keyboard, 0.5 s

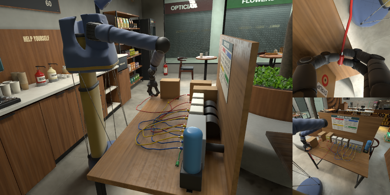R 49 616 1765, 5 100 5, -70 0 72, 7, tips 0 -16 158, 15 14 159, -15 15 160. Base. Camera 637, -2 34 94, 100 5 0

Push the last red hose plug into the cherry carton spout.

> r9 x7 index 0 -1 0
